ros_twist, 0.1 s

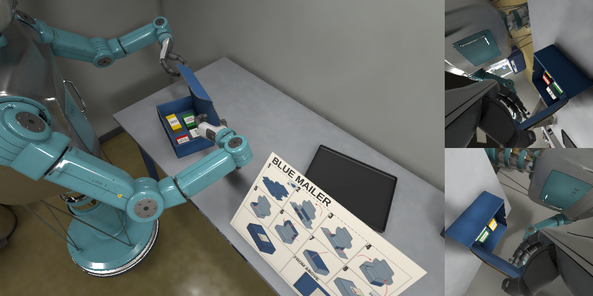R 541 -154 970, 54 77 -34, -82 57 0, 47, tips 15 16 124, 21 78 126, 4 78 125. L 543 167 972, 50 -80 -34, 85 53 0, 48, tips 15 -16 124, 21 -78 125, 5 -79 125. Base. Camera 287 -735 1622, 28 55 -79, 90 -43 1

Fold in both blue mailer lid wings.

right_twist: {linear: {x: 0.059, y: 0.095, z: -0.043}, angular: {x: -0.03, y: 0.00, z: -0.20}}
right_gripper: {position: 0.047}
right_thumb: {thumb_x: 0.000, thumb_y: 0.000, thumb_z: 0.000}
right_index: {index_x: 0.000, index_y: 0.000, index_z: 0.000}
right_middle: {middle_x: 0.000, middle_y: 0.000, middle_z: 0.000}
left_twist: {linear: {x: 0.052, y: -0.089, z: -0.046}, angular: {x: 0.04, y: -0.01, z: 0.12}}
left_gripper: {position: 0.048}
left_thumb: {thumb_x: 0.000, thumb_y: 0.000, thumb_z: 0.000}
left_index: {index_x: 0.000, index_y: 0.000, index_z: 0.000}
left_middle: {middle_x: 0.000, middle_y: 0.000, middle_z: 0.000}
cmd_vel: {linear: {x: 0.000, y: 0.000}, angular: {z: 0.00}}
